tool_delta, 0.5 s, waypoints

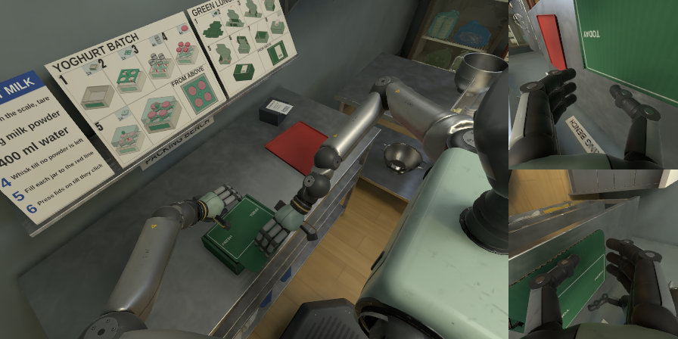R 15 760 354, -59 66 -46, -47 -75 -47, 40, tips 0 -30 145, 23 28 146, 0 28 146, -23 28 146. L -114 759 509, 45 67 60, -54 73 -41, 52, tips 0 35 145, 23 -34 147, 0 -34 147, -23 -34 147. Base. Camera 886, -3 76 65, 100 4 0

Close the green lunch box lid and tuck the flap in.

R504482507500500500501t500500500i500500500m500501500r500501501 L505513511500499500501t500500500i500500500m500500500r500500500 B500500500
